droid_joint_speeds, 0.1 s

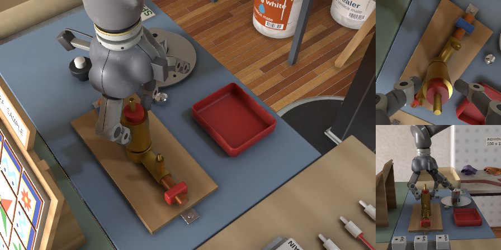R joints -19 52 -47 78 16 79 98, 702 -97 956, -1 0 -100, -88 -47 0, 52, tips 0 -39 175, 30 125 157, 0 36 178, -30 125 157. Torso joints 757. Camera 890 298 1515, -36 -47 -80, -80 60 0

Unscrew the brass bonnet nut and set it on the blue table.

[-0.23, 0.24, -0.51, 0.02, 0.40, 0.26, 1.83, 0.74, 0.000, 0.016, 0.000, 0.000, -0.006, 0.013, 0.000, -0.030, -0.005, 0.000, 0.000, 0.000, -0.001]
